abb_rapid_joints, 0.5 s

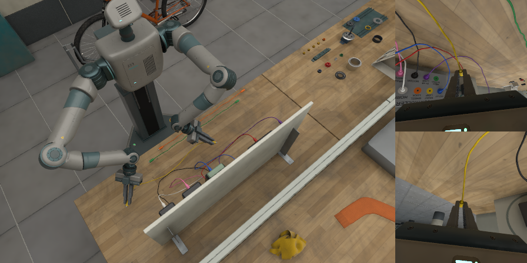R joints 91 54 -128 123 -148 89 -45, 568 -452 951, 45 -54 -71, 77 64 0, 12. L joints 97 2 -131 112 -117 92 -18, 572 112 955, 50 50 -71, -71 70 0, 12. Torso joints 819. Base. Camera 1094 -351 2341, -39 28 -88, 62 79 -3
T_ROB_R: MoveAbsJ [91.2,54.5,-128.1,122.7,-147.6,88.7,-45.1], vmax, fine, tool0;
T_ROB_R: g_MoveTo 11.6;
T_ROB_L: MoveAbsJ [96.6,2.3,-131.2,111.6,-117.1,91.9,-17.9], vmax, fine, tool0;
T_ROB_L: g_MoveTo 11.6;
Set_torso [819.2];
Set_base [0.0,0.0,0.0];

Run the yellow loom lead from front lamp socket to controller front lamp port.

T_ROB_R: MoveAbsJ [94.4,54.4,-124.9,128.9,-151.2,84.6,-58.5], vmax, fine, tool0;
T_ROB_R: g_MoveTo 0.0;
T_ROB_L: MoveAbsJ [99.9,6.9,-131.3,118.2,-128.0,88.1,-29.4], vmax, fine, tool0;
T_ROB_L: g_MoveTo 0.0;
Set_torso [821.5];
Set_base [-0.1,0.0,0.0];
